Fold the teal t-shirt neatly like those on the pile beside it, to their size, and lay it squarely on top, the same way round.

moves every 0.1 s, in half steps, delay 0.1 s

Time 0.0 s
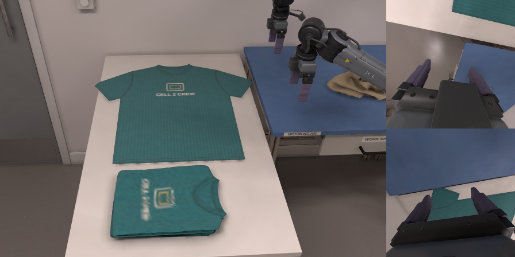C540 R590703625500600500508500400094e648604657 L592690523500600500493500600094e666665480

hold
R499500498500498500500 L497502500
R497500497500496500500 L494502500500500500497
R495500497500494500500 L489504499
R493500495500490500500 L485508498500500500497
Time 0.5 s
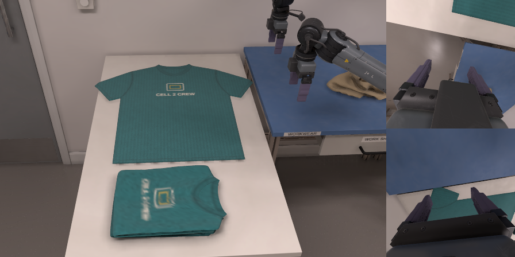C540 R589703625500600500510500400094e648604657 L591691523500600500493500600091e666664480

R493502492500486500500 L479510497
R492502491500484500496 L475512498500500500497
R489502491500480500500 L472516498
R486502491500476500500 L468518496500500500496
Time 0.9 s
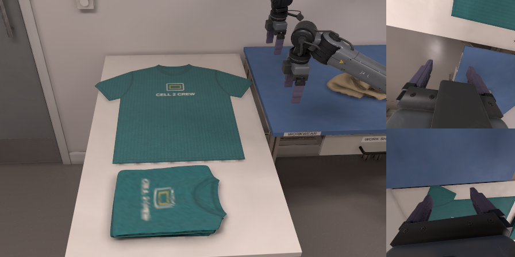C540 R588704623500600500521500402090e646605656 L586693523500600500493500600085e663663481

R487502488500476500500 L466516495
R484502485500474500495 L468516496501500502497
R484504485500474500500 L469516498501502502500
R484502485500474500500 L468516496500506500497
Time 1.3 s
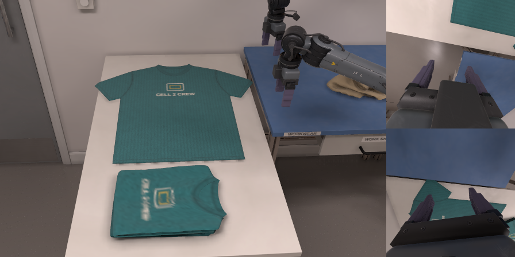C540 R584704620500600500539500408085e643605653 L579697522500600500493500600078e659660483

R482502486500474500500 L465516496498512501500
R482502486500474500496 L466516498498518501496
R484502485500476500500 L469516498500524500500
R482502486500476500500 L468516496501530502497
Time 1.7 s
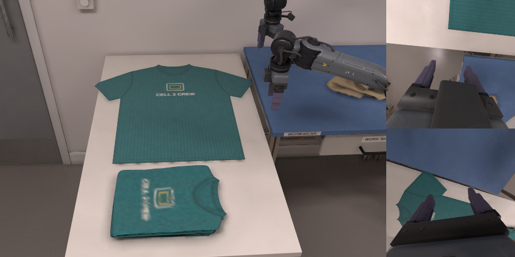C540 R581705617500600500557500418081e639606650 L572701522500600500504500600071e654657485

R483504483500474500500 L468516496501532502500
R484504485500474500496 L468518496500534500497
R484502485500474500500 L469516498500534500500
R482502486501474502500 L469514498500536500500
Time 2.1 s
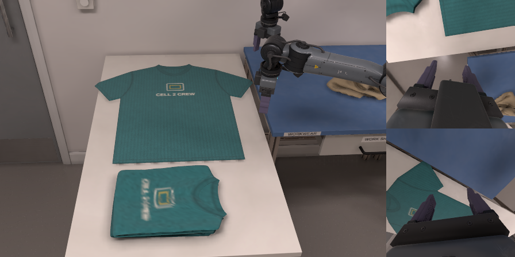C540 R577706614500600500572500430077e636607646 L565705521500600500529500596065e649652486

R483502483501474502500e483494483 L473512497501536502500
R482502486500476500496 L478510496501534502497
R482502486500474500500 L483508496500534500500
R484502485500474500500 L487506498500534500500
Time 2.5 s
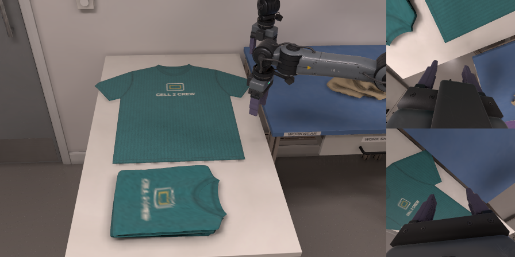C540 R573706610500600500584500446073e632606643 L559707520500600500553500585062e643646486

R484502485500474500500 L493504501500534500500
R484504485500474500495 L497502500500534500500
R484504485500474500500 L500498500500536500500
R484502485500476500500 L502500499500536500500
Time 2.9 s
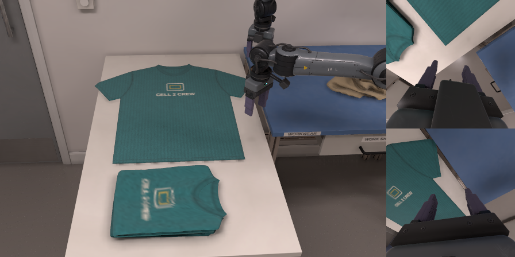C540 R570707607500600500593500464068e628606639 L558708520500600500574500567062e640643485

R484502485500476500500 L500500500500534500500
R482502486500474500497 L500500500500534500500
R482502486500474500500 L500500500500534500500
R484502488500476500500 L500500500500534500500
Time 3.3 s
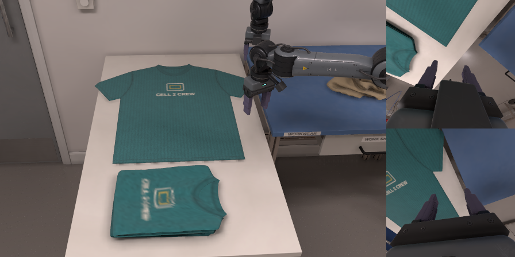C540 R566707604500600500599500483065e625606634 L558708520500600500589500545062e639642484

R487502488500476500500 L500500500500534500500
R489502491500478500500 L500500500500534500500
R492502491498482501500 L500500500500530500500
R492502494500486500497 L500500500500524500500
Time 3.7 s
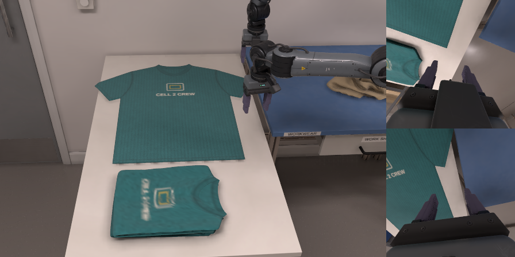C540 R563708601500600500600500500065e622606630 L558708520500600500598500521062e638641484

R493500495500490500500 L500500500502518499500
R496500495500494500500 L499500498502514499500
R499502498500496500500 L500500500500508500500
hold
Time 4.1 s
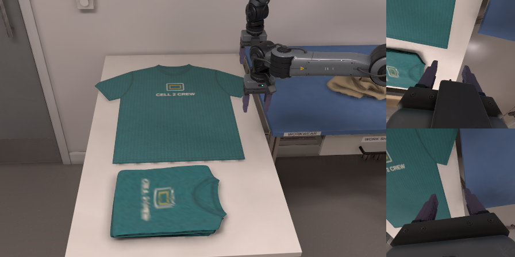C540 R562708600500600500600500507064e621606629 L558708520500600500600500508062e636639483

hold
hold
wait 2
R494510500
R486524499
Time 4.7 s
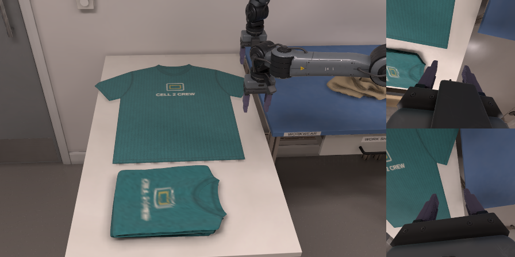C540 R562708600500600500600500508062e621606628 L558708520500600500600500507062e636639483

R479534497
R475536498501500502500
R477534499
R482528497
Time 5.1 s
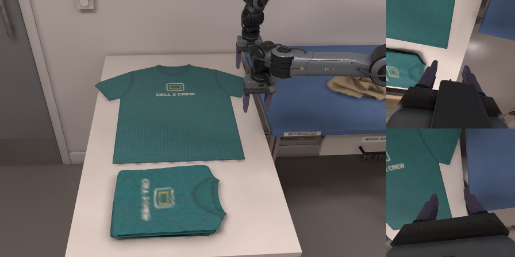C540 R558715600500600500600500508062e619610622 L558708520500600500600500508062e636639483

R489514499
hold
hold
hold
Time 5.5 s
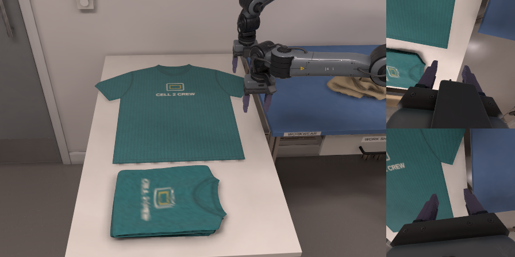C540 R555718600500600500600500508062e617613617 L558708520500600500600500508062e636639483

hold
hold
Re507522502
R500502500e511534501
Re510532499 L500500500
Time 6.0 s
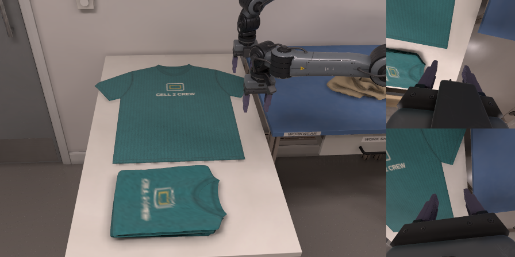C540 R555718599499600500600501508062e618615617 L558708520500600500600500508062e636639483

R499500498e510528496
Re510528496
Re510528496
Re510528496
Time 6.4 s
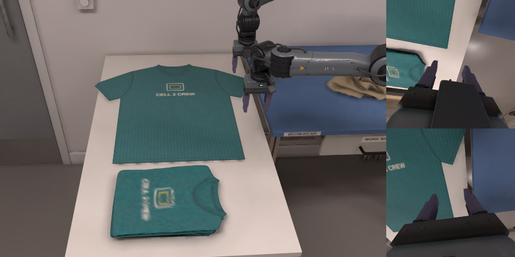C540 R555718599500600500600500508062e620621617 L558708520500600500600500508062e636639483

Re512526495
Re510526494
Re510526494
Re510526494
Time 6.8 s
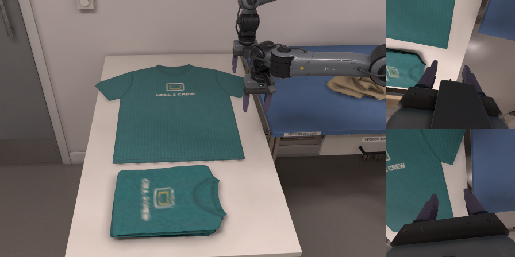C540 R555718600500600500600500508062e623627616 L558708520500600500600500508062e636639483

Re512524492
Re512524492
Re512526489
Re514528488
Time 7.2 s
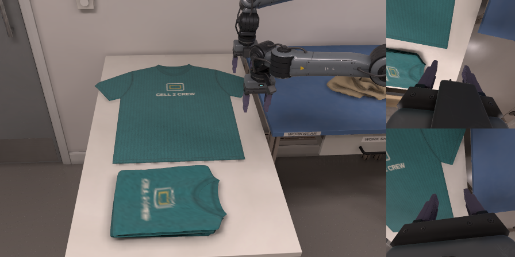C540 R555718600500600500600500508062e625632614 L558708520500600500600500508062e636639483

Re514526488
Re514526488
Re515528487
Re517530483
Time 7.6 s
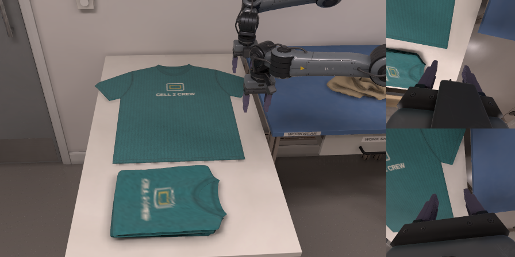C540 R555718600500600500600500508062e628638611 L558708520500600500600500507062e636639483

Re518530481
Re518530479
Re520530477
Re521530476
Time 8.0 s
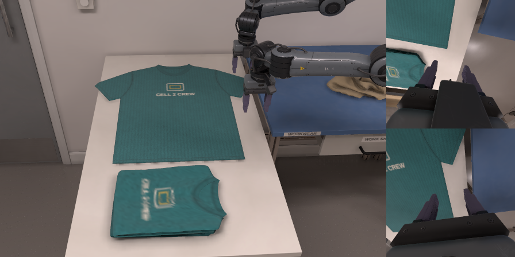C540 R555718600500600500600500508062e632644607 L558708520500600500600500508062e636639483

Re521528476
hold
R500500500
hold
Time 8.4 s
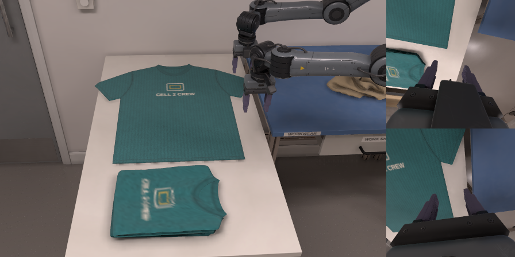C540 R555719599500600500600500508062e635649603 L558708520500600500600500508062e636639483

hold
hold
hold
L502500499
L502500496 B501498500
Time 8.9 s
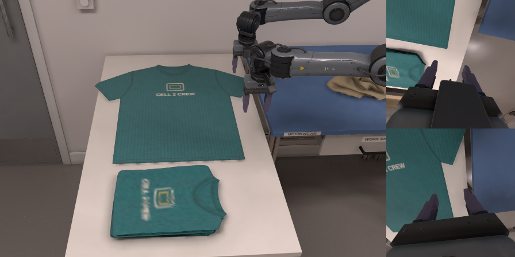C540 R555718600500600500600500508062e636650603 L558708520500600500600500507062e636639483

L503500495 B501497500
L503498495 B502496500
L506500489 B503495500
L507500486 B503493500
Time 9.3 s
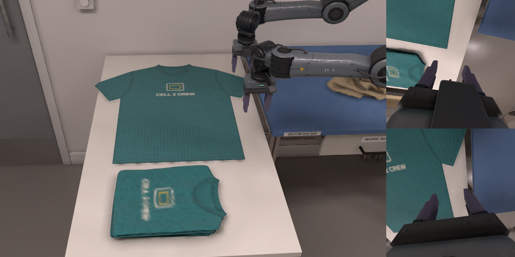C540 R555718601500600500600500508062e635650604 L558708520500600500600500507062e637641484

L507500486 B503492500
L509500486 B503492500
L511500482 B504491500
L511500479 B505490500
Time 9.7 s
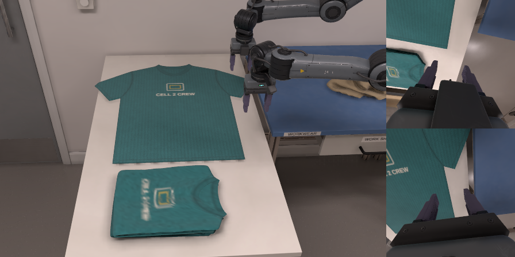C540 R553718604500600500600500508062e633650607 L558708520500600500600500508062e638644485

L510500481 B505489500
L510500478 B505488500
L514500477 B505487500
L516502476 B506487499
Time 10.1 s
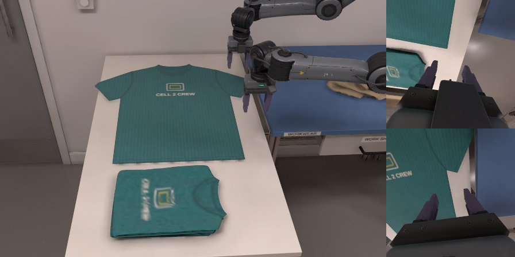C540 R550718609500600500600500508062e631650612 L558708520500600500600500507062e638648488

L514500474 B506487499
L513500473500500500500 B507486500
L515500471 B507485500
L515500471 B507485500
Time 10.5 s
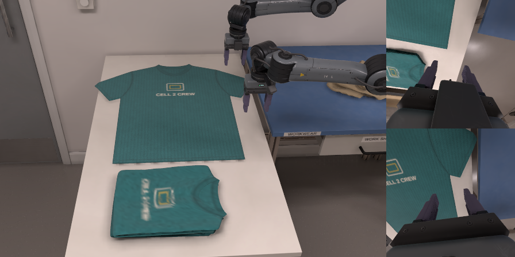C540 R547719615500600500600500507062e628650618 L558708520500600500600500507062e640653492

L516502473 B506485500
L517502471 B506485500
L517500471 B507485500
L515500471 B507485500
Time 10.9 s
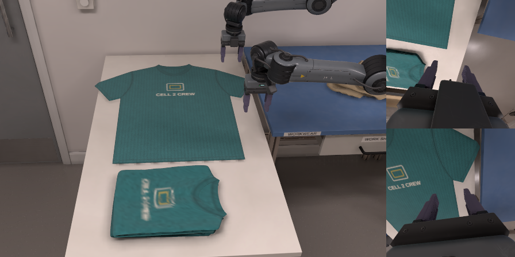C540 R544719622500600500600500507062e624650624 L558708520500600500600500507062e641657498

L515500471 B507485500
L517500471 B507485500
L516500473 B506485500
L513500473 B506485500
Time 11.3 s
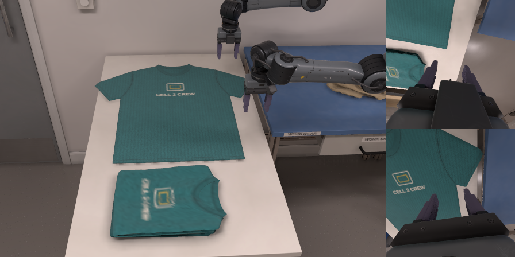C540 R540718628500600500600500507062e621650631 L558708520500600500600500507062e641660504

L514500474 B506486500
L513500475 B506487499
L511500477 B506488499
L513500478 B505488500
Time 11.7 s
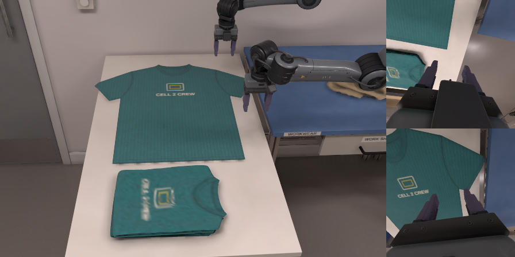C540 R537718634500600500600500507062e618650637 L558708521500600500600500507062e642662510

L511500479 B505489500
L513502481 B504490500
L508500482 B504491500
L508500482 B504492500
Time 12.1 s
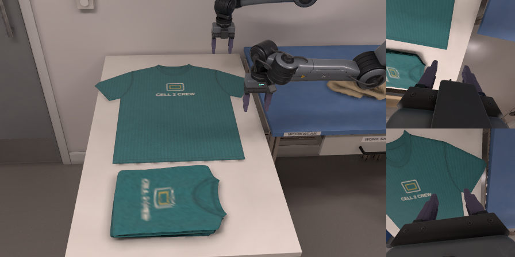C540 R535718639500600500600500507062e615650641 L558708521500600500600500507062e642663515

L507500486 B503493500
L506500489 B503494500
L508500491 B502495500
L503500492 B502496500
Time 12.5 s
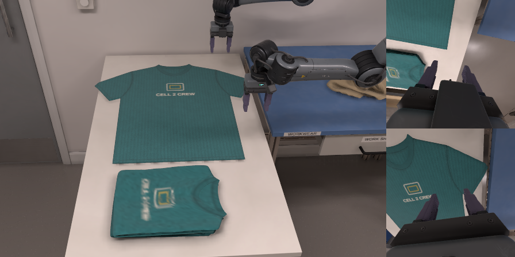C540 R533718642500600500600500507062e614650645 L558708521500600500600500507062e641664519

L503500495 B501497500
hold
B500499500
hold
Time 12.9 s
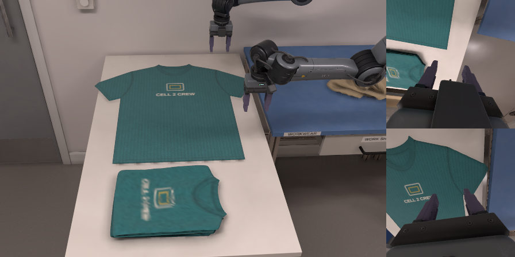C540 R533718643500600500600500507062e613650646 L558708521500600500600500507062e641664520

hold
hold
hold
hold
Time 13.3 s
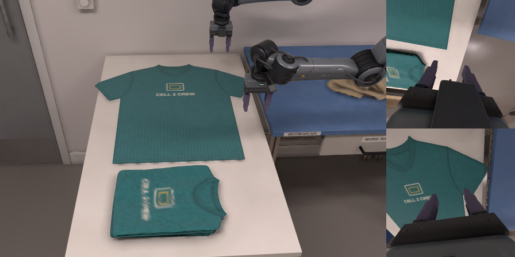C540 R533718643500600500600500507062e613650646 L558708521500600500600500507062e641664520

Le509506492
Le515510487
Le514510485
Le512508487
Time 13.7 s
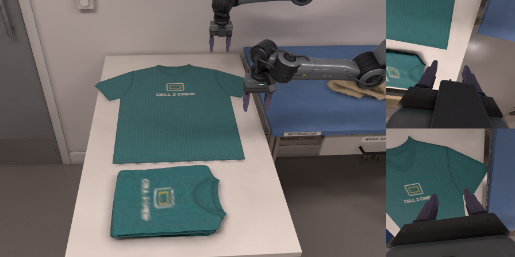C540 R533718643500600500600500507062e613650646 L558708521500600500600500507062e643665519

hold
hold
hold
B502496500
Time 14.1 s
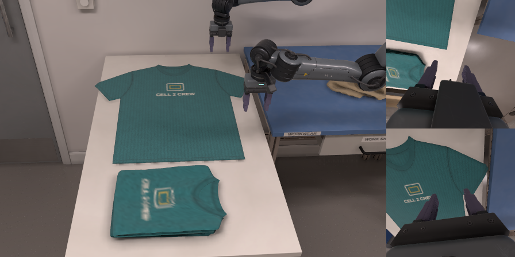C540 R533718643500600500600500507062e613650646 L558708521500600500600500507062e644666517

B507486500
B514473501
B520461502
B523454502
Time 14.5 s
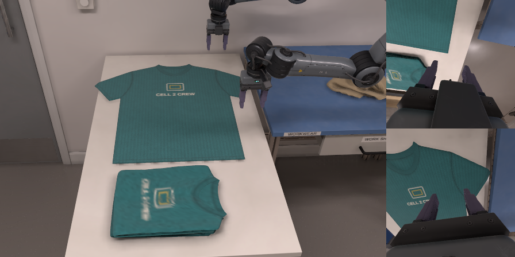C540 R528719650500600500600500507062e610650651 L554708528500600500600500507062e641666523

B523453501
B521458501
B516468501
B509482501
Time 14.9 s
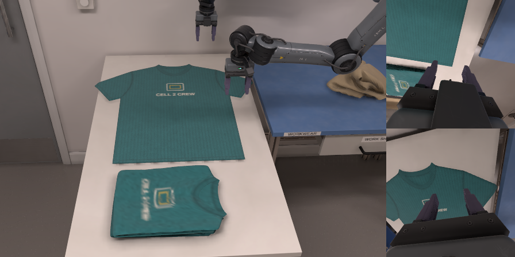C540 R516718669500600500600500508062e598650670 L542708547500600500600500508062e630666541

hold
hold
hold
hold
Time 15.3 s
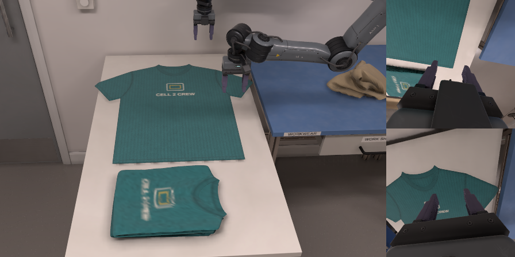C540 R515719670500600500600500508062e595650674 L541708549500600500600500508062e627666546

hold
hold
hold
R500502500 L500502500
R500512500e500512500 L500512500e500512500
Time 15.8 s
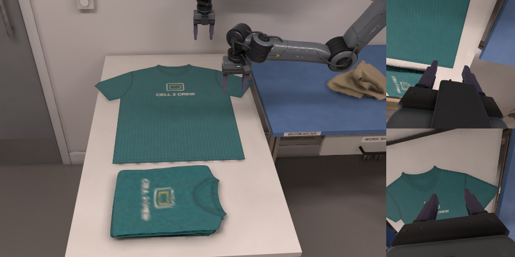C540 R515718671500600500600500508062e595650674 L541708549500600500600500508062e628666546

R500526500e500528500 L500526500e500528500
R501540502e500540500 L502540499e500540500
R500550500e501542502 L500550500e500542497
R500552500e500540503 L500552500e502542496
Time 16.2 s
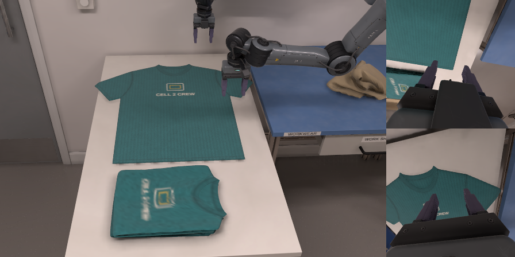C540 R515724671500600500600500508062e595655674 L541714549500600500600500508062e628671545

R500544500e501540502 L500544500e502540499
R499538498e500540500 L500538500e500540500
R499538498e500540500 L500538500e500540500
R500538500e500540500 L500538500e500540500
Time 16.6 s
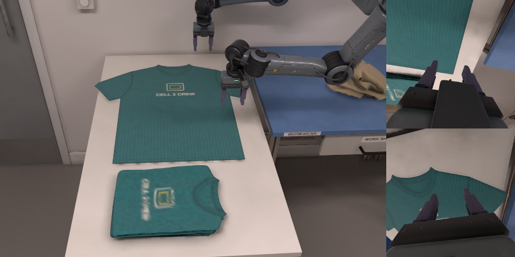C540 R515734671500600500600500508062e595664675 L541724549500600500600500508062e628681545

R500540500e500540500 L500540500e500540500
R500540500e500540500 L500538500e500540500
R500538500e500540500 L500538500e498540501
R500536500e500540500 L500538500e498540501
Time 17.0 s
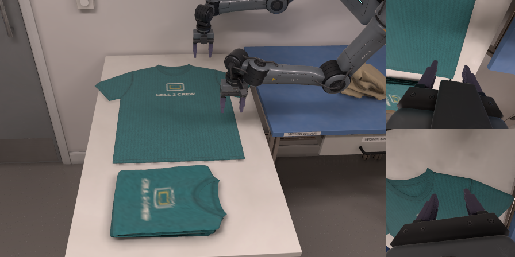C540 R515743671500600500600500508062e595673675 L541733549500600500600500508062e628689545

R500530500e500540497 L500532500e498540504
R500518500e499530496 L500518500e498530504
hold
hold
